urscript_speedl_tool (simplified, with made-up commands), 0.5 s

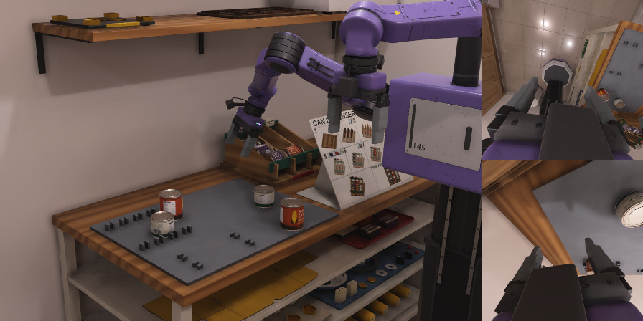R -6 559 1826, -37 93 0, 53 21 -82, 86. L 233 311 1128, 0 100 0, -70 0 71, 94. Base. Camera 1599, 0 31 95, 100 -1 0

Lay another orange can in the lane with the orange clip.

right: speedl(in_tool([-0.244, 0.087, 0.077, 0.01, -0.85, 0.28]), a=5)
right: rq_move(23)
left: speedl(in_tool([0.000, 0.000, 0.000, 0.00, 0.00, 0.00]), a=5)
left: rq_move(0)
set_base([0.000, 0.000, 0.000])
